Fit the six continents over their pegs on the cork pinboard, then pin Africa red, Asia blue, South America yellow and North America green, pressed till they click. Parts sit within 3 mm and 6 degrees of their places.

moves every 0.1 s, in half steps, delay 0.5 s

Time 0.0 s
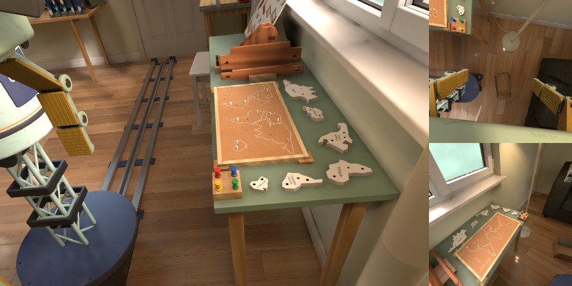C539 R450557294500600500503500400176e418364329

hold
R500504500
R500514500e500514500
R500530500e498530501
R500546500e500544500
R500554500e504552495
R500552500e504550495
R500546500e502544499
R500542500e498542501
R500544500e498544501
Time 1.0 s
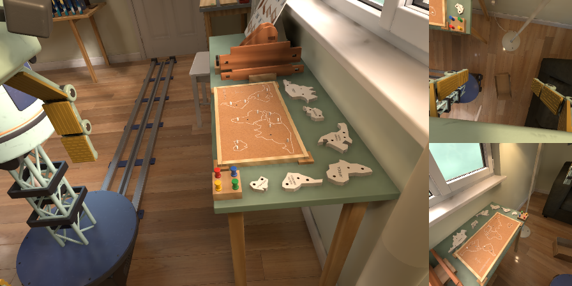C539 R450563294500600500503500400176e418370328

R500544500e500544500
R500544500e500542500
R500542500e500542500
R500542500e498542501
R500534500e494536506
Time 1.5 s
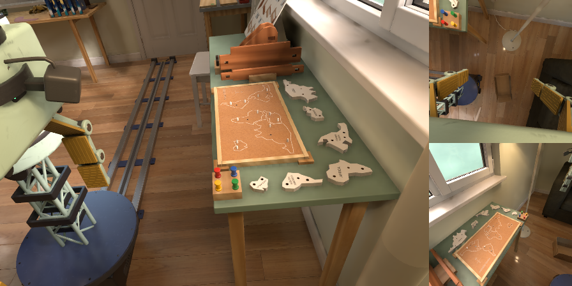C539 R450575294500600500503500400176e418382328

R500520500e493524508
hold
hold
hold
hold
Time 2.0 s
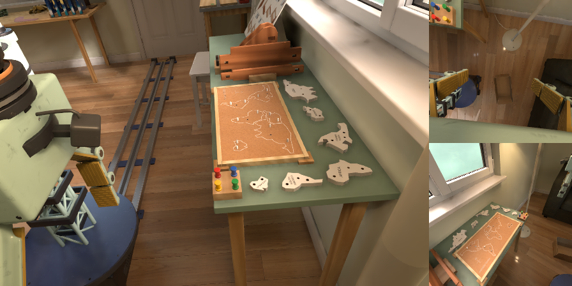C539 R450586294500600500503500400176e418393328

R500502500
R507502505500504500460
R519504514500514500460
R540508531500530500460
R564512550500548500460
